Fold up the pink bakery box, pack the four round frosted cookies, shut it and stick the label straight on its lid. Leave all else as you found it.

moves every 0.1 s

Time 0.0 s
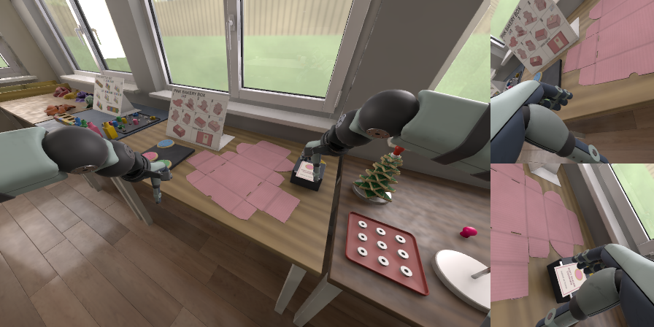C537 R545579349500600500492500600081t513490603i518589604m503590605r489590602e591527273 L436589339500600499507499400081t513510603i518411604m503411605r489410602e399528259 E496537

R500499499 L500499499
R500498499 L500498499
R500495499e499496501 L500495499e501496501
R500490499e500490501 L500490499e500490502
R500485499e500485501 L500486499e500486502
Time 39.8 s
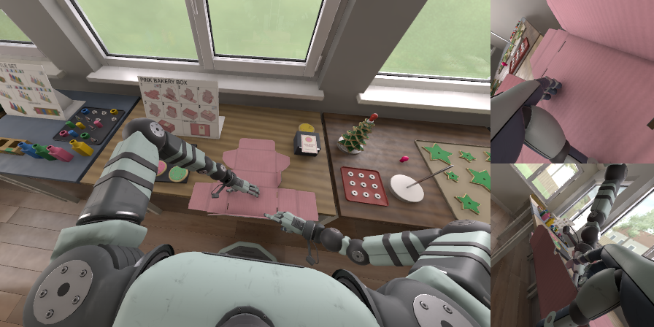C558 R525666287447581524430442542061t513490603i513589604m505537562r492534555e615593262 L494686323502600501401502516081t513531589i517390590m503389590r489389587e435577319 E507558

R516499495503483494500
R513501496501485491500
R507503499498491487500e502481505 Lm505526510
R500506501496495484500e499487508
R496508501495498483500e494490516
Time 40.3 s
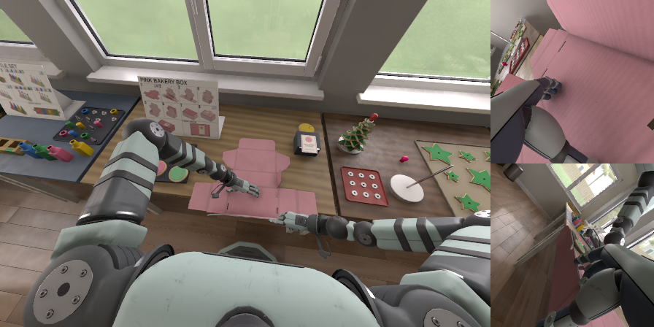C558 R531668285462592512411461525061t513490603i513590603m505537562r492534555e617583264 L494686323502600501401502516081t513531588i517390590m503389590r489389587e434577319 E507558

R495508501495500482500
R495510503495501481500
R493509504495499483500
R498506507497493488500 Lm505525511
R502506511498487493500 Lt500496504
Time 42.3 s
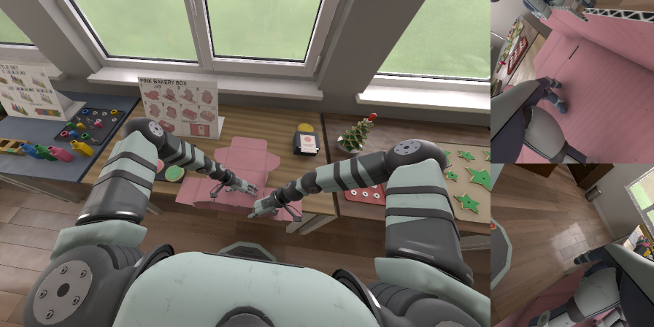C557 R510672296494600500402494481063t520487602i513589604m506535561r493532553e584573299 L491686324500600502401499516081t513530590i517389590m505435591r489389587e433577320 E507558

R472500500500511502500t482508500r497506507 Lm503454503
R480500501500505501500t482509500 Lt500501499m503449500
R486499503t484508500r498505506 Lm503449498
R494498505500491499500m499502505r499504505 Lm502450496
R498495508501485499500t491507500 Li500501500m502453496
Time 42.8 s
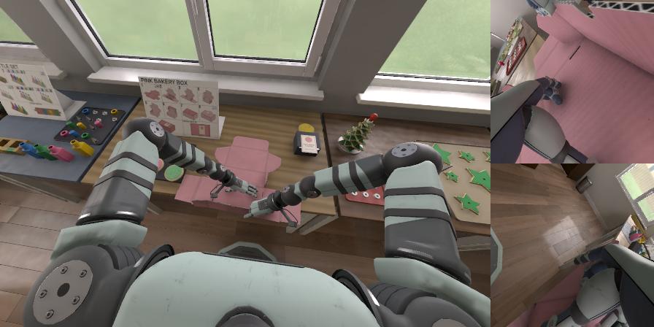C558 R509671295493600499401493486059t509492603i513589604m505536561r491535556e585575299 L492686324500600501401500517081t513531589i517389589m506415588r489389587e434577320 E507558

R502491510501482498500t492506500m499502506 Lm501458495
R504485511501482498500t492503499r499503504 Li501502501m500464494
R505471508501482499500m499500504 Lm498481494
R507463506501486499500t493501499m500500502r500499500 Lm497503503
R505473503501491499500m501499497r501497497 Li504504504m497511507
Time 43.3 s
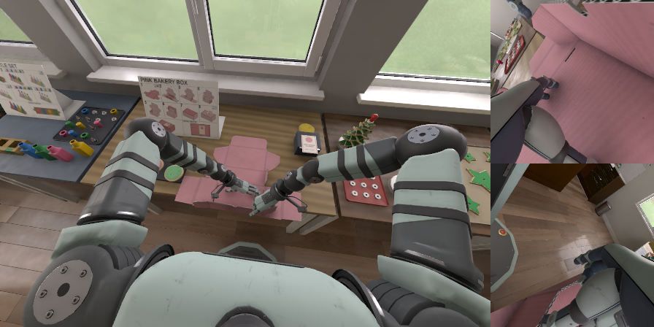C558 R513660297495600500407495462055t506496603i513589604m504538567r490537560e583562298 L493687323499600501401499517081t512531588i515387586m504379585r488388586e436577319 E507558

Rt495498499m501498496 Lt501500501i504505505m499511507r502502502
Rt506495501r501498497 Lm499510506
R500500500t509494501r501498498 Li505506506m500511507
Rm500500499r500499498 Lt501499501i506506506m499511507r502502502
Lm499513507
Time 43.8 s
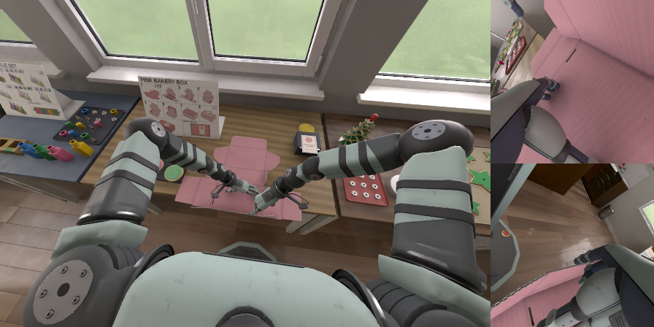C558 R514659297496600499408496460060t512490603i513589604m505536563r492534556e583559298 L493687323500600501401500517081t513532589i515389589m504383587r489389588e436577318 E507558

R501500499 Li507506505m499513507r502501501
Li507506505m499514508
Li508506505m499514508r503501500
R501500500 Li508507505m499515509
Lm499516509r502500500
Li508507505m499517509
Li508506504
Lt500498502m499518509r500499499
Li509506504m498519509
hold
Lm498520510r499500500
Lm498521510
Lm498522510r499500500
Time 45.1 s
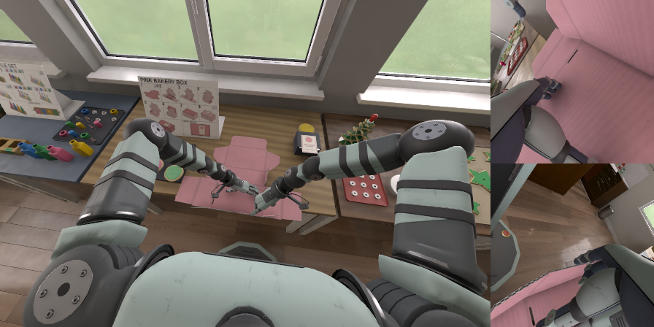C558 R514659297496600499409496460061t512490603i513589604m505537563r491534555e583559298 L494686323501600501401501517081t513532588i517391590m504386589r490389588e435577318 E507558

R501501498500504504500 Li509505504
R502504495499509509500 Lt500498503m498523510
R504506492499511512500e530524485
R504506492499512513500 Lm498524510
R503506492498512513500
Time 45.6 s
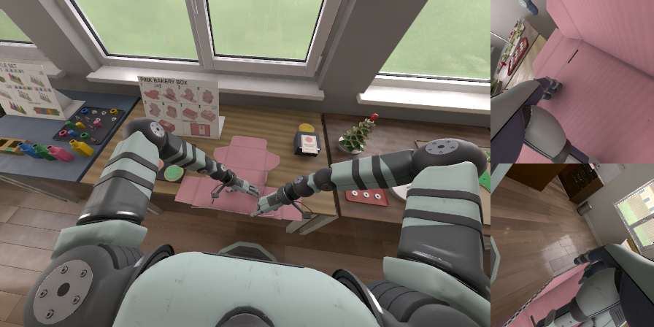C558 R514661294480598499405481475061t512490603i513589604m505537563r491534555e594568292 L494686323501600501401501517081t513532589i518391591m504388589r490389588e435577318 E507558

R503506492498512513500 Li509504502m498524510
R503506492498512513500 Lt499497502
R503506492498512513500 Li509503502m498524510
R503507491498513512500
R502508491499514511500 Li506502501
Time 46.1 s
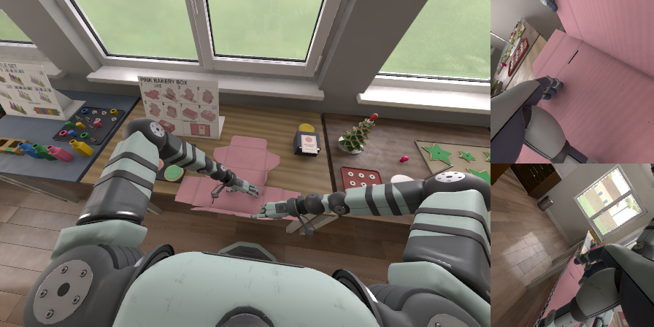C558 R515663290458591503409458498061t512490603i513589604m505537563r491534555e606581282 L494686323502600501401501517081t513531589i520392591m502389590r490389588e435577319 E507558

R500509493499511503500 Li505501501m499524511
R497511497498507492500 Lm500524511
R495511500497503485500
R494509501497501483500 Li503500500
R495508501498501482500t501499499
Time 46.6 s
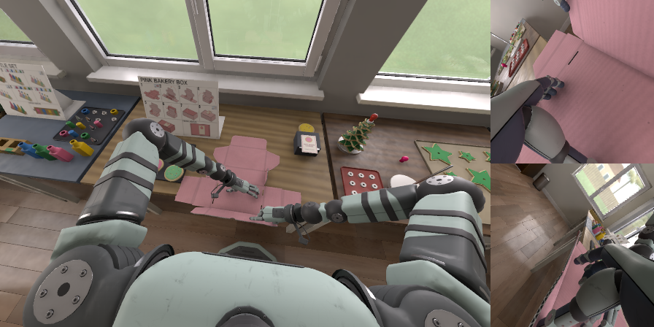C558 R514669289472596504405471511060t513490603i513589604m505537563r491534555e603583284 L494686323502600501402502517081t512531589i521392591m502389590r490389588e435577319 E507558

R495508501498501482500e478491522 Li502500500
R497506508499498487500 Li502499499m501523510
R501502517500493493500t501499500 Li501499499m502523510
R502499520500489497500t499500500 Lt501497503
R500498514500486498500t499500501 Li500499500
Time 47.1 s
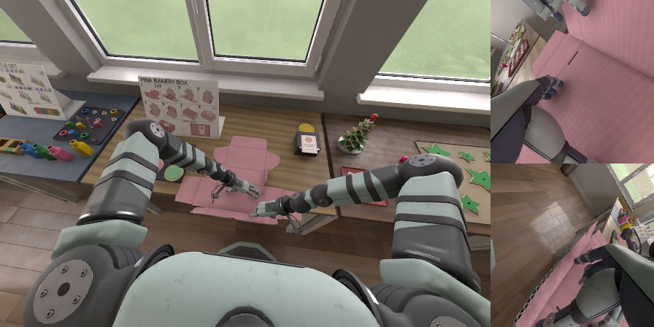C558 R514672294491600502400491502062t514489603i513589604m505537563r491534555e593577293 L494686323502600501402502517081t512531589i522391590m501389590r490389588e435578319 E507558

R496499509500484498500 Li499499500m503523511
R494499508500483498500
R489498509500483497500 Li498499499
R483498510500484498500 Li498499499m504524511
R478499508500487498500 Li497500499
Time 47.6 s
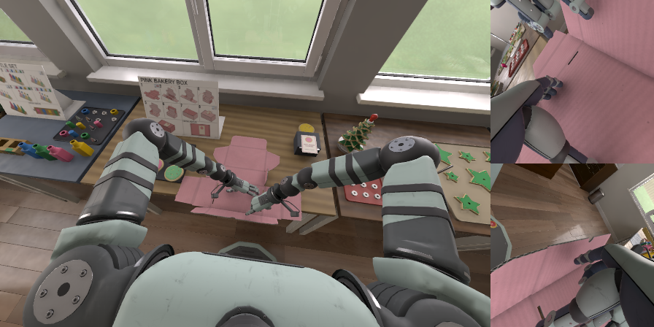C558 R509671299495600500404495471061t513489603i513589604m505537563r491534555e581572301 L494686323502600501402502517081t512531589i520389590m502389591r490389588e435577319 E507558

R475500507500492499500 Lm504524510
R473500505500499500500e479508508
R472500503500505501500 Lm504524510
R475501500500510501500
R478501498500514502500
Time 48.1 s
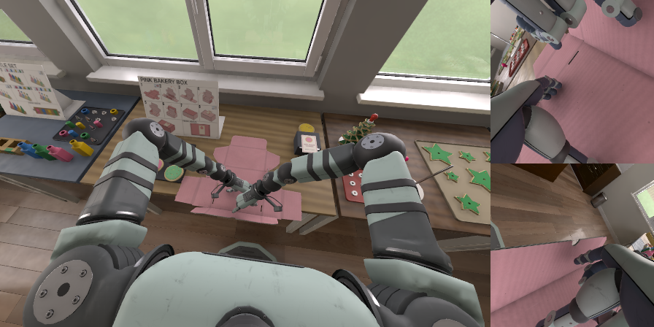C558 R495671301495600500404496472061t513489603i513589604m505537563r491534555e570574304 L494686323502600501401502517081t513531589i518390589m502389591r490389588e435577319 E507558

R482501496500516503500 Lm505524510
R488501495500516503500
R493500496500512502500
hold
R503499501500498500500
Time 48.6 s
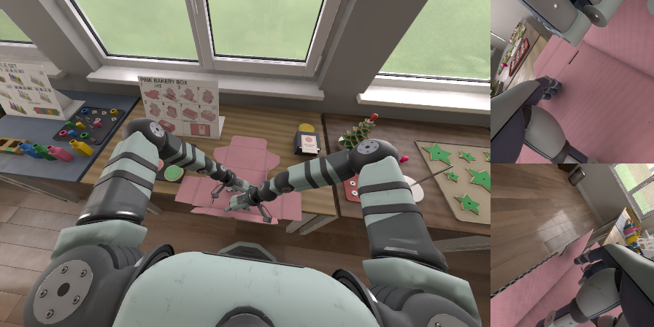C558 R489671300492600501400492494061t513489603i513589604m505537563r491534555e570579304 L494686323502600501401502517081t513531589i518390589m503389591r490389588e435577319 E507558

R507497503500491499500
R511494504500486498500
R512490504500485498500
R512481502500486498500e503479500
R513469501500489498500e508472497
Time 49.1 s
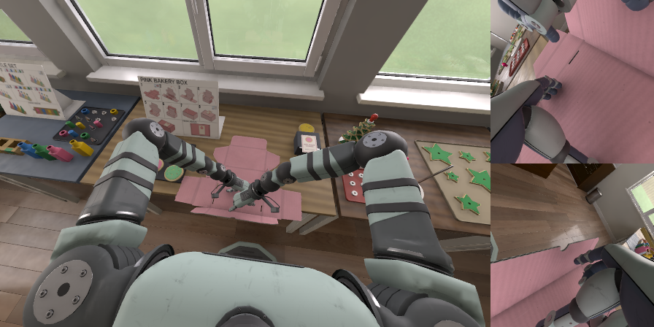C558 R493668301494600500403494475061t513489603i513589604m505537563r491534555e570571304 L494686323502600501401502517081t513531589i518390589m503389591r490389588e435577318 E507558

R510472500500493499500
R505486500
R501497500500499500500
hold
Lm505523509
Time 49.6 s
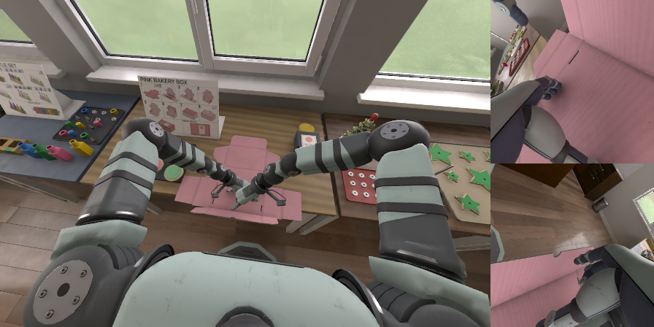C558 R496658301496600500406496466061t513489603i513589604m505537563r491534555e572564303 L494685323502600501401502517081t513531589i518390589m503389591r490389588e435577318 E507558

hold
hold
hold
hold
hold
hold
hold
hold
hold
hold
Lt500497502
hold
hold
Lm505523510
Lt499497503
hold
hold
hold
hold
hold
hold
Lt500497503
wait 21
Lt500497502
hold
hold
hold
hold
Lm505522510
hold
hold
hold
Lt500497503
hold
hold
hold
hold
hold
hold
hold
hold
hold
Lm505523509
hold
hold
hold
hold
R523499506500507502500 L489500495
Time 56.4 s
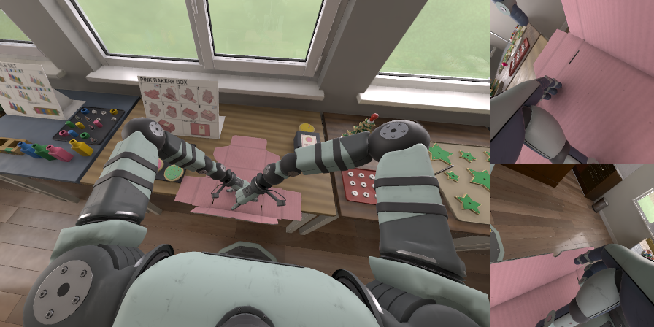C558 R496658301496600500406496466061t513489603i513589604m505537563r491534555e572564303 L494685323502600501401502516081t513531589i518390589m503389590r490389588e435577318 E507558

R545498512499514504500 L484487498500501507500
R554497512499517506500 L479485509501500503500t500500501
R553497511499517506500 L476487517502500499500t500502498m501504502
R551498512499517506500e547506466 L471491521502499497500m499487496
R549500515500516506500e542508465 L469494522502499496500m498483494
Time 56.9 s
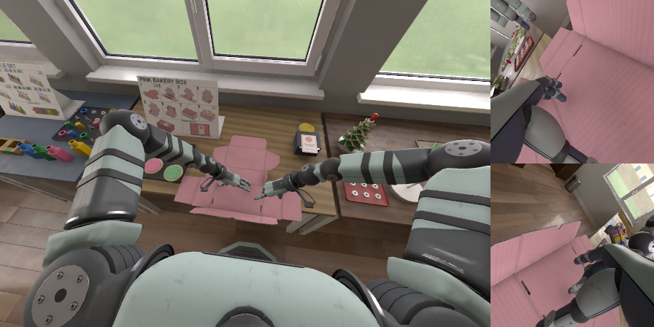C558 R522657308486599501401486495061t513489603i513589604m505537563r491534555e598564288 L482679329502600502401501516081t513530590i518390589m508407599r490389588e426570316 E507558

R543509521501514507500 L469496523501499495500m497486494
R536518528503512509500 L471496523501498494500m498491495
R530526533505510511500 L470497523502498495500m498494496
R525527534506508511500 L471497522502499495500m498496498
R519523527505506508500 L477497517501499496500
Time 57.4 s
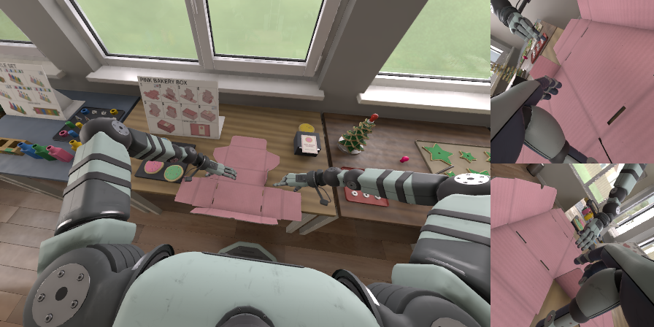C558 R541667324470595511406468515061t513489603i513589604m505537563r491534555e607578279 L466678342511599505402511514081t513531589i518390589m504390591r490389588e416573313 E507558

R513516519504505506500 L483497512501499497500
R507508510 L491498505
hold
hold
hold
hold
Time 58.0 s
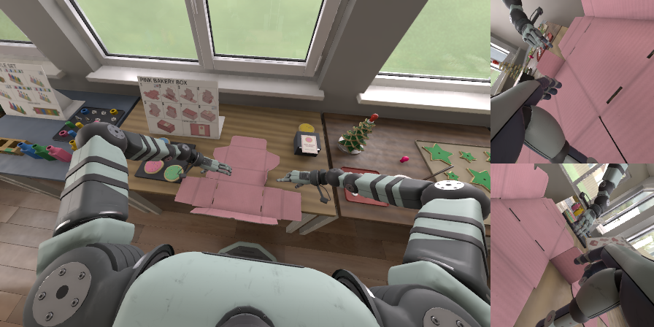C558 R544672330465592516409463518061t513489603i513589604m505537563r491534555e606584279 L462677345514599506402513513081t513531589i518390589m503389591r490389588e413575312 E507558

hold
L501500499
R499499498
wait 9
L500499499
R499506500 L499505500500499499500
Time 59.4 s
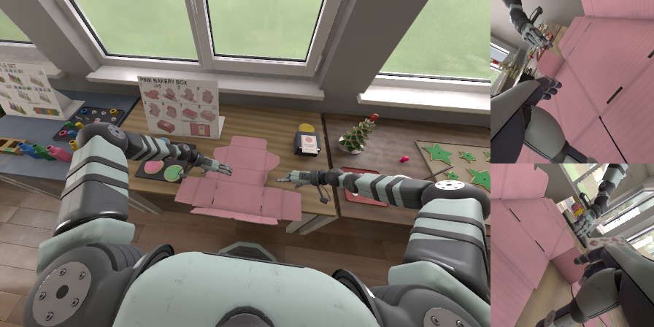C558 R544672330465592516409463518061t513489603i513589604m505537563r491534555e606584279 L462677345514599506402513513081t513531589i518390589m503389591r490389588e414575312 E507558

R498517501 L498516501500499498500
R498522502 L497521501
R498519501 L498518501500500498500
R499512500 L499510501
L499505500
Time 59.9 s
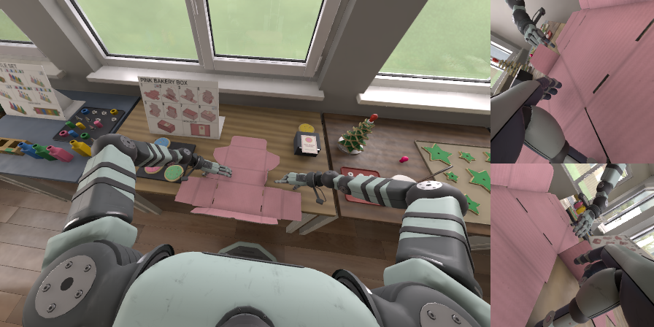C558 R543679332466593516409464518063t513487602i513589604m505537563r491534555e603589283 L462685347517598507402516512081t512531588i518390589m503389591r490389588e415584312 E507558

Rt499503501
Rt500503501
Rt499504501 Lt501500501
R499508496 L501503496
R494505493499499503500 L505501491
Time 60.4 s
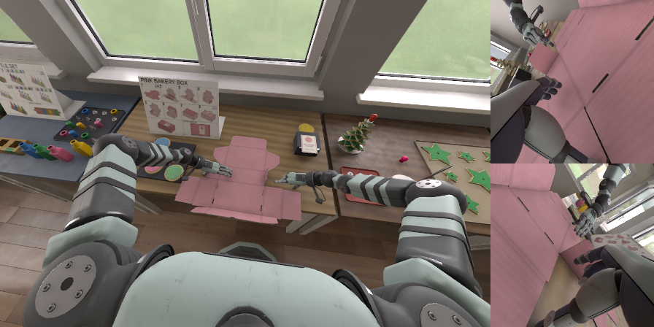C558 R543679332468593516408465518063t512488602i513589604m505537563r491534555e603589283 L462685347515599507402515512081t512532588i518390589m503389591r490389588e416584313 E507558

R495503492 L508501489
R501502492t503507502 L511501489e498501499
R510502491 L515501488499499498500e499502499
R517502490500499503500t506507502 L520500486
R521503489 L523501485499499498500t504499501
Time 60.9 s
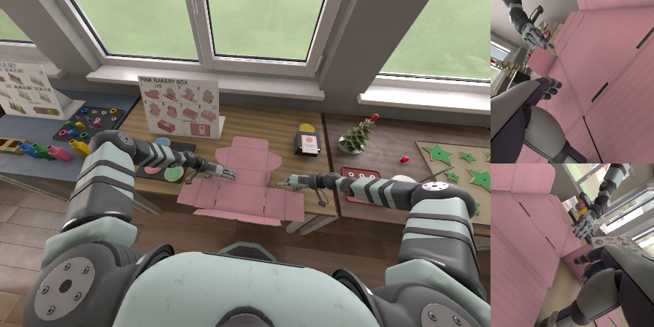C558 R545678328466593515408464517057t509493603i513589604m505537563r491534555e605588280 L467685342515599507402514511081t509531589i518390589m503389591r490389588e416581312 E507558

R523503489499499502500t506498500 L524501485t505499501
R522503490499499501500t506494499 L522501486499498499500t505499501
R519503492500499500500t505491498 L519501489t506499502
R515503492 L515501490
R512503493t504492498 L512501492
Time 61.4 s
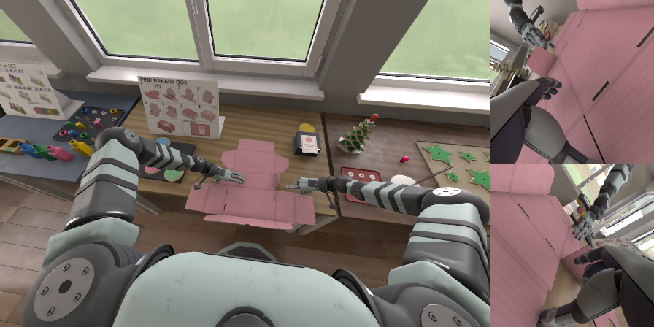C558 R555678324465593514408463515052t514498604i513589604m505537563r491534555e608587277 L477685337515599507401514509081t512532588i518390589m503389591r490389588e419580314 E507558

R509497497499500501500t504494499e505501493 L508495495
R505487501e505494495 L506485499
R502476493499502501500t498503500i500491501 L504483500t503499501
R501470474496507501500t495510496i499488497 L504489495499500501500t498500499
R500470459494511502500t495514489i499487492 L504497490499500503500t497501499
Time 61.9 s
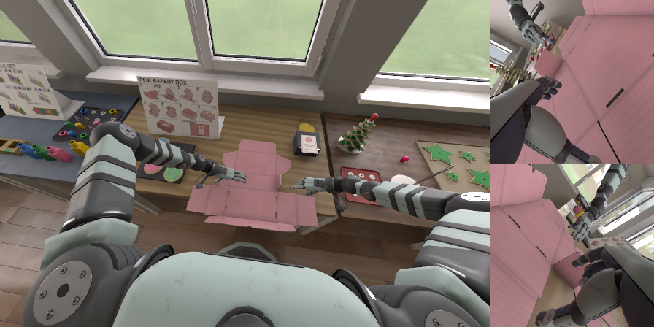C558 R557670319465593512410463521048t515498603i513581604m505537563r491534555e614580269 L480680335515599505401514509081t516531590i518390589m503389591r490389588e419576313 E507558

R500470455494512503500t498512488i500490488 L506499488499501504500
R498472454494512503500t500507492i501492492 L506500488499501504500
R493475454494512504500t500505499i501494499m500500499r500500499e517497438 L506500490499501504500
R484481454496513506500t500499500i500500499m500500499r501500500 L506500489499501504500
R475489455498515507500t500501498i500499497m500501500 L506500489499501504500
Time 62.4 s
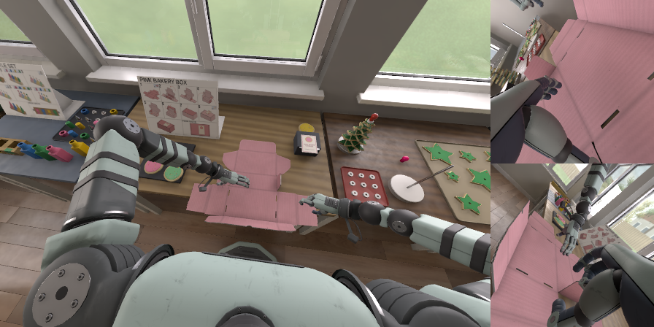C558 R554656295461591512420460545029t513510593i513568595m505537562r492534555e624575238 L483679330507600503401507510081t513531589i518390589m503389591r490389588e423573316 E507558

R469494458500516508500t500505499i500495498m500500499r500500499 L506500489499501504500
R465497460501516509500t499499499i499501499m500500501r499500500 L505500490499500504500
R465499468501514508500t500501499i500498499 L505500491499500503500
R466501480501512506500t500499499i500502499r500500501 L505501493499501503500
R466503489501510505500t500500499 L505501493499501503500
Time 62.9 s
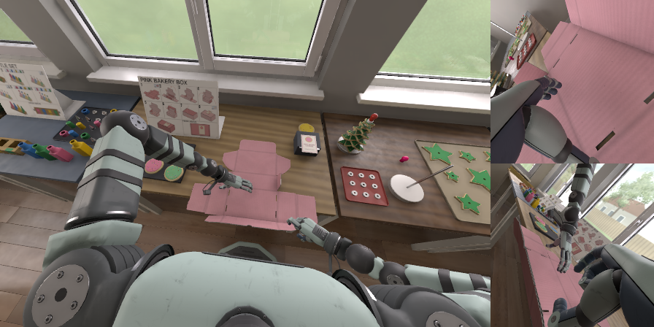C558 R537654278454585524442450565027t513512591i513566591m505537563r491534555e624581239 L486680325501600501401501512081t513531589i518390589m503389591r490389588e428571318 E507558

R463503495502510506500 L505501494
R457503500503511506500 L507501494500500501500
R456504503503510505500 L507502494500500501500
R463504503502509504500 L506502496
R474503502501507503500e476536501 L505502498
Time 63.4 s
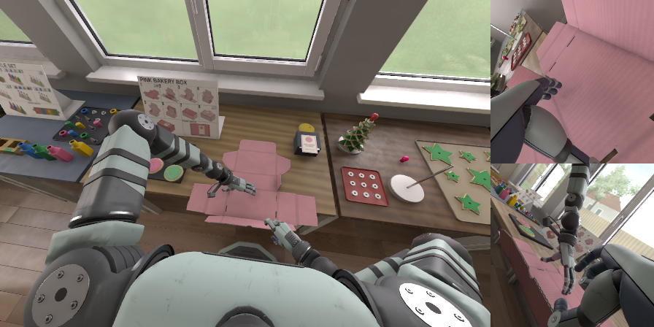C558 R516656278451580535459444572028t513511591i513568591m505537563r492534555e608611257 L490681322498600501401498512081t513531589i518390589m503389591r490389588e432571318 E507558

R488501501501503502500e489516496
hold
hold
hold
R499500499
hold
